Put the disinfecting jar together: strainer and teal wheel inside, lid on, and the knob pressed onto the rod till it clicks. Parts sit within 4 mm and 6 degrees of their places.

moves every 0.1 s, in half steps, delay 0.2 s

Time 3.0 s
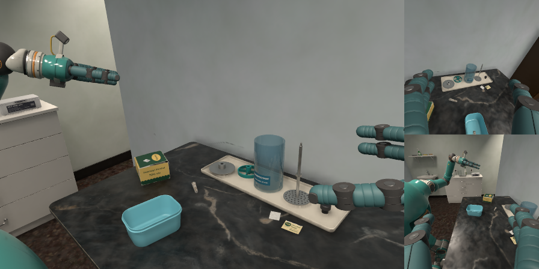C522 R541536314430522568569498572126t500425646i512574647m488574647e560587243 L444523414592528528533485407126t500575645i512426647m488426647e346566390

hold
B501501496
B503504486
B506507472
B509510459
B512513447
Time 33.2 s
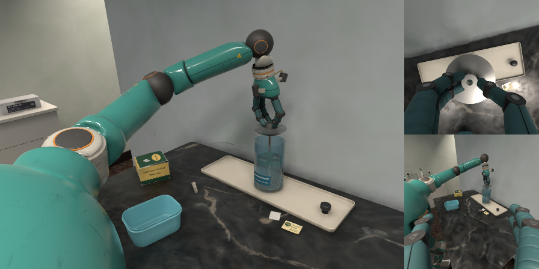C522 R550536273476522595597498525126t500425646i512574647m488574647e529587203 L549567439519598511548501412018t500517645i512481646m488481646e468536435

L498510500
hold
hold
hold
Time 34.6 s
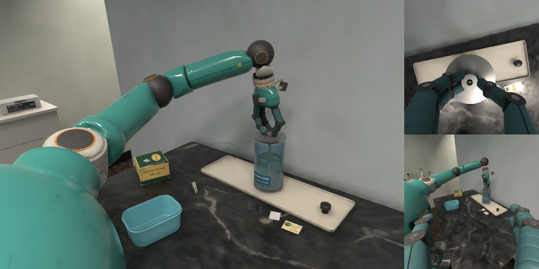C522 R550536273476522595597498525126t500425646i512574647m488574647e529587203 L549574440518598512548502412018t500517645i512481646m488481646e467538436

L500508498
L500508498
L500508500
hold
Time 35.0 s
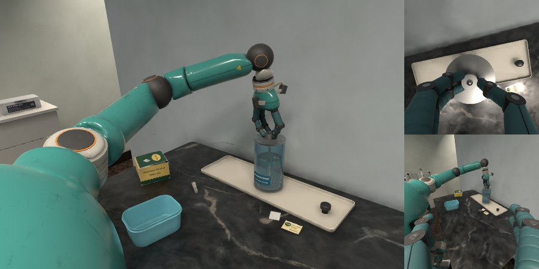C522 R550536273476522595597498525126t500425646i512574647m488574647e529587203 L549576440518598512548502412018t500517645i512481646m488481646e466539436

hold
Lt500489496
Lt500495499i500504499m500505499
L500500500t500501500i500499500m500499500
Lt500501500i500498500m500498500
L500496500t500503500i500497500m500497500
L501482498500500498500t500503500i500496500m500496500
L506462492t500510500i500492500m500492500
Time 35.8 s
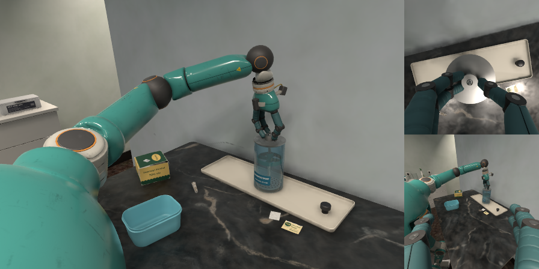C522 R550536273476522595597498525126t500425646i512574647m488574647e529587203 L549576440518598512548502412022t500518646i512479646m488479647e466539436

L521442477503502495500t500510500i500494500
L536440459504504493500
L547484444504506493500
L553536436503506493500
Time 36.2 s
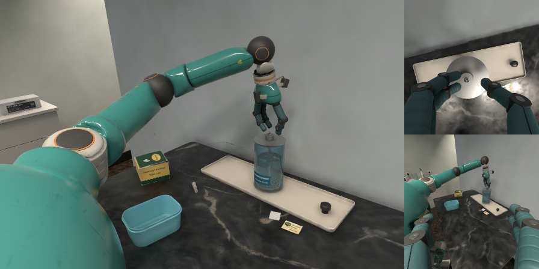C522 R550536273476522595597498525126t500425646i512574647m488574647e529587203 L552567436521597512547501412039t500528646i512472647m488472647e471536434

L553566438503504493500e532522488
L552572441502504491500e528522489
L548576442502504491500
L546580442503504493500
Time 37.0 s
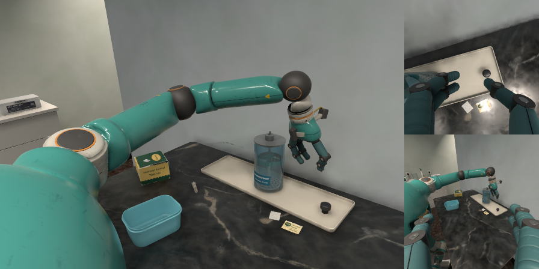C522 R550536273476522595597498525126t500425646i512574647m488574647e529587203 L574595409533593516541501409041t500530646i512471647m488471647e486549427

L521570475503504495500
L513546485501502496500
L504522493
hold
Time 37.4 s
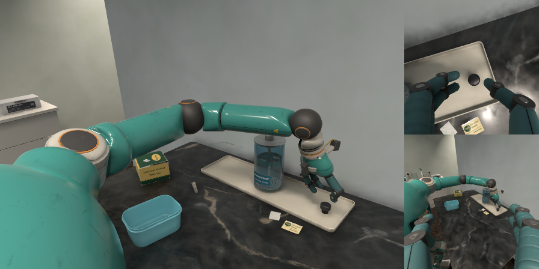C522 R550536273476522595597498525126t500425646i512574647m488574647e529587203 L579609403536592516539501408041t500530646i512471647m488471647e490556424

hold
hold
hold
L500508500498502500500t500495500i500504500m500505500
L500518502i500505500
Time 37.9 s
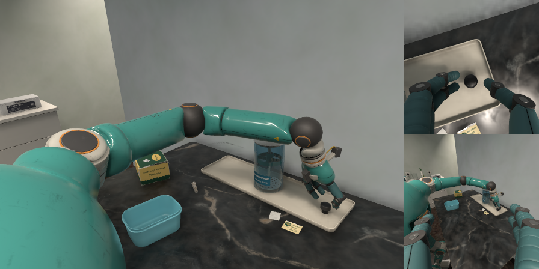C522 R550536273476522595597498525126t500425646i512574647m488574647e529587203 L580611403537591516539500408041t500530646i512471647m488471647e489557424

L500524502t500495500i500505500m500505500
L500522500498500500500t500495500i500505500m500505500
L500516500t500495500i500505500m500505500
L500510500t500495500i500505500m500505500
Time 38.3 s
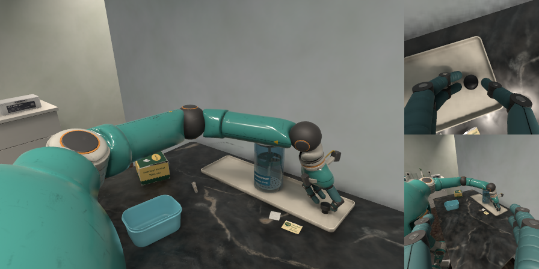C522 R550536273476522595597498525126t500425646i512574647m488574647e529587203 L580615403537592514539499408030t500524646i512477646m488477647e489559424

L500506500500502500500t500495500i500505500m500505500
Lt500495500i500505500m500505500
Lt500500499i500505500m500501500
Lt500495498i500503499m500504498
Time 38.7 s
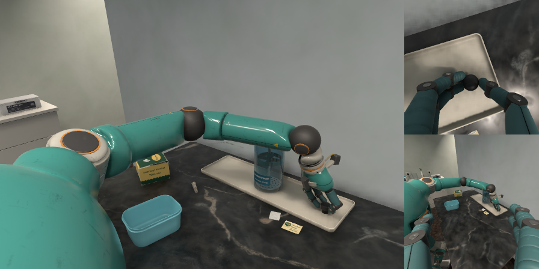C522 R550536273476522595597498525126t500425646i512574647m488574647e529587203 L580616403537592514538499407021t500519646i512482647m488481647e489560424

Lt500486494i500508496m500510496
Lt500479492i500512495m500515495
Lt500484494i500510496m500511496
Lm500512496
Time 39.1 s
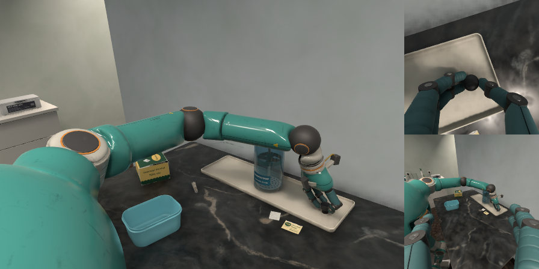C522 R550536273476522595597498525126t500425646i512574647m488574647e529587203 L580617403537592514538499407018t500518645i512483646m488482646e489560424

L500498502t500483493i500512496m500514495
L499482502t500476488i500518493m500520492
L496462507t500475487i500519492
L487438515499500502500m500521491
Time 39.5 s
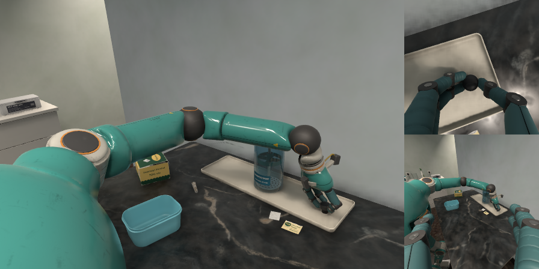C522 R550536273476522595597498525126t500425646i512574647m488574647e529587203 L579615403537592514538499407018t500517645i512483646m488482646e489559425

L476420522
L471410527498498500500
L470408532498498500500
L465412537499500502500
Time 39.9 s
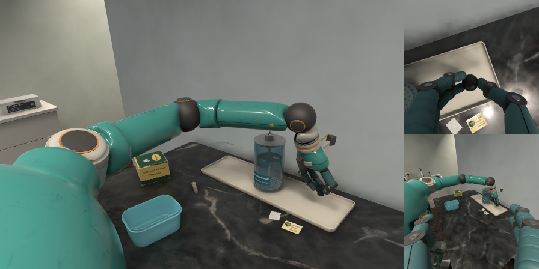C522 R550536273476522595597498525126t500425646i512574647m488574647e529587203 L575599408536592513538498408017t500517645i512483646m488482646e485551428

L459420542499500502500
L452428550496500501500
L445436556
L442444559499500502500
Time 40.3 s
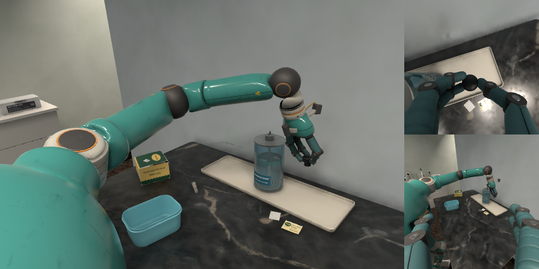C522 R550536273476522595597498525126t500425646i512574647m488574647e529587203 L564579419536593511538496408017t500517645i512483646m488482646e475543433

L438452562
L438458562499500502500
L440460559
L453470546499498502500
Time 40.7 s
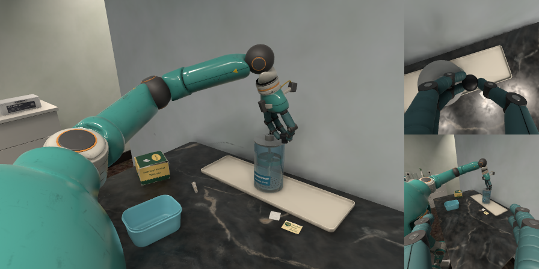C522 R550536273476522595597498525126t500425646i512574647m488574647e529587203 L553570430535593511538496408017t500517645i512483646m488482646e462538437

L470482530
L487492515
hold
hold
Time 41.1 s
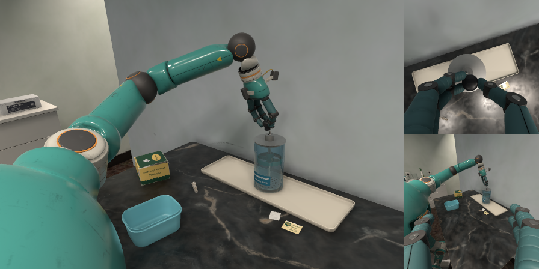C522 R550536273476522595597498525126t500425646i512574647m488574647e529587203 L545565438534594510539496408017t500517644i512483646m488482646e455536438

hold
L510502506502500501500e512496497
L519506512505500505500
L519508510505500505500
L512510507503500503500
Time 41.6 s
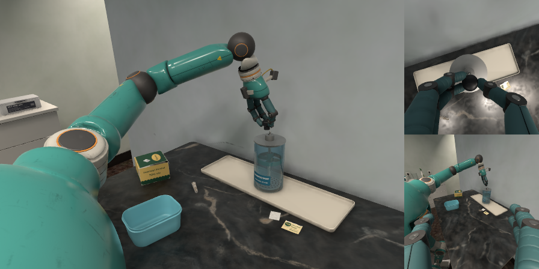C522 R550536273476522595597498525126t500425646i512574647m488574647e529587203 L547566439532594512539498408017t500517644i512483646m488482646e458535438

L505506505
hold
hold
hold
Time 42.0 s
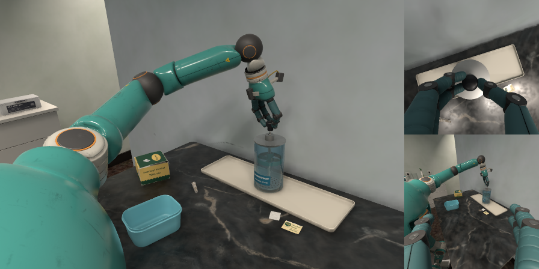C522 R550536273476522595597498525126t500425646i512574647m488574647e529587203 L549567440531594513539500408017t500517644i512483646m488482646e460536437

L500502500
L500504500502500501500t500476489i500520492m500522491
L498506500
L500508498
L500512500
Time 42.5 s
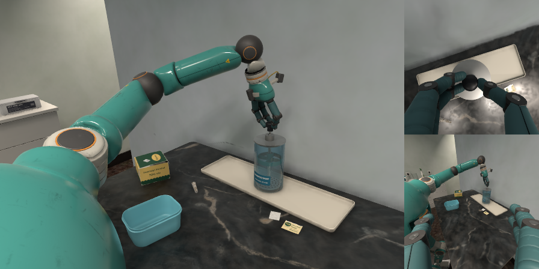C522 R550536273476522595597498525126t500425646i512574647m488574647e529587203 L549568440530594514539501408017t500517645i512483646m488482646e460536437

L500512500
L498512500
L498510500
L500514500t500474487i500521491m500523490
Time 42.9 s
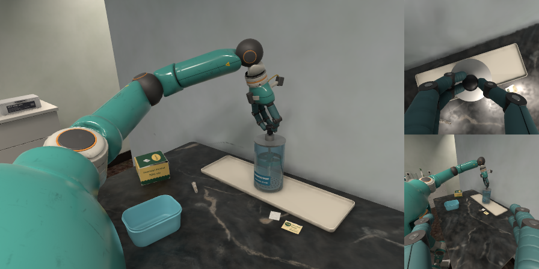C522 R550536273476522595597498525126t500425646i512574647m488574647e529587203 L549570440531594514539501408017t500517645i512484646m488482646e459537438

L500518500t500471484i500523489m500525488
L500522500t500468482i500526488m500528487
L500526502t500467481i500527487m500529486
L500530502
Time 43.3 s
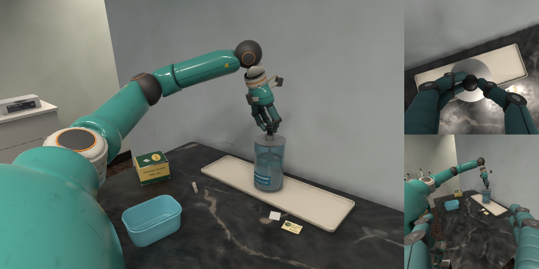C522 R550536273476522595597498525126t500425646i512574647m488574647e529587203 L549570440532594514539501408016t500517644i512484646m488482646e459537438

L500536502t500466480i500526488m500528487
L500540502
L502502501500500502500
L500502502499500504500
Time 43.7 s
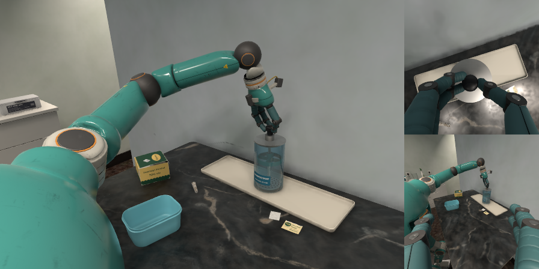C522 R550536272476522595597498525126t500425646i512574647m488574647e529587203 L549571440533593515539501408016t500516644i512484646m488482646e458537438

hold
hold
hold
hold
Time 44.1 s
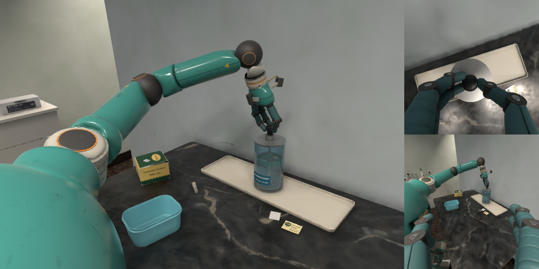C522 R550536273476522595597498525126t500425646i512574647m488574647e529587203 L549571440531594514539501408016t500516644i512483646m488482646e459537438

L500504500499500502500t500474486i500521491m500522491
L498502500t500491497i500507498m500508498
Lt500501500i500499500m500499500
Lt500502500i500498500m500498500
Lt500502500i500497500m500497500
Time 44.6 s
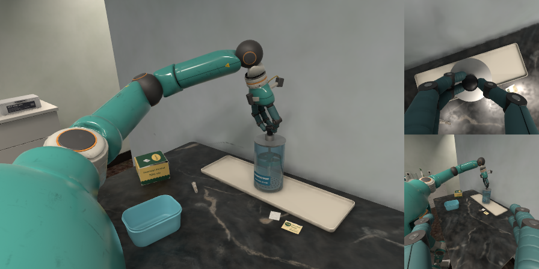C522 R550536273476522595597498525126t500425646i512574647m488574647e529587203 L549570440530594514539501408021t500519645i512482646m488480646e459537438

L500500502t500503500i500496500m500496500
L500486500t500513500i500487500m500487500
L497468497t500521500i500481500m500483500
L480454486501500498500t500516500i500485500
L460448470503500495500
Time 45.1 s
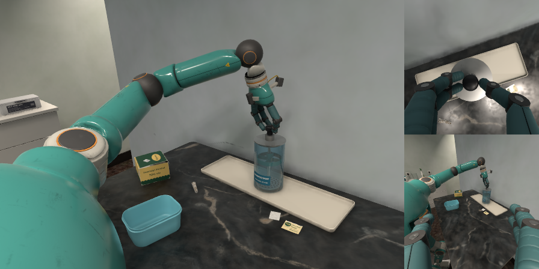C522 R550536273476522595597498525126t500425646i512574647m488574647e529587203 L548569440530594514539501408036t500527645i512474646m488473647e460536437

L441460456504500493500m500497500
L431476448506500490500
L426486447504500493500
L431490450504500493500
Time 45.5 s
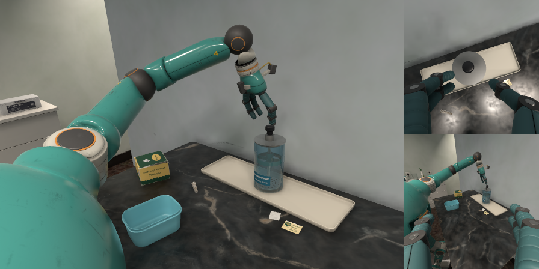C522 R550536273476522595597498525126t500425646i512574647m488574647e529587203 L538559433534592517539502408059t500539645i512462646m488462646e448532439

L448492463503500495500
L467494475501502498500
L485498489
hold
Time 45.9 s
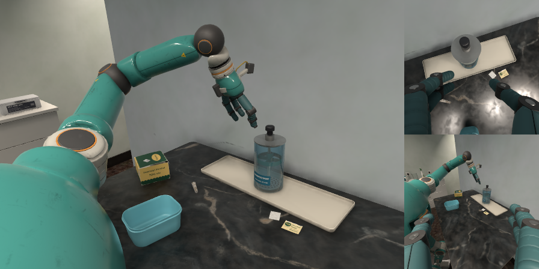C522 R550536273476522595597498525126t500425646i512574647m488574647e529587203 L525557424539590521539504408060t500539645i512462646m488462647e436528438

hold
hold
hold
hold
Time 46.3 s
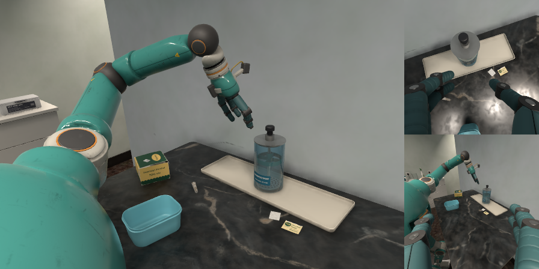C522 R550536273476522595597498525126t500425646i512574647m488574647e529587203 L524557423539590520539504408060t500539645i512462646m488462647e435528438

hold
hold
hold
hold
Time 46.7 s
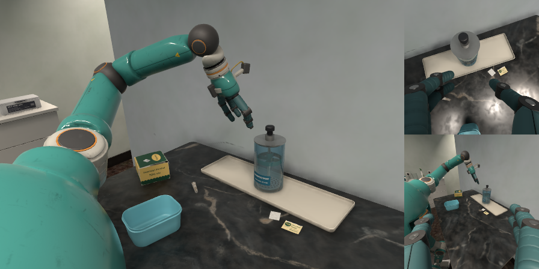C522 R550536273476522595597498525126t500425646i512574647m488574647e529587203 L524557423539590520539504408060t500539645i512462646m488462647e435528438

hold
hold
hold
hold
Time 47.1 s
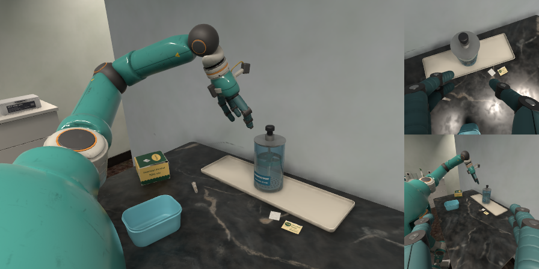C522 R550536273476522595597498525126t500425646i512574647m488574647e529587203 L524557423539590520539504408060t500539645i512462646m488462647e435528438

done
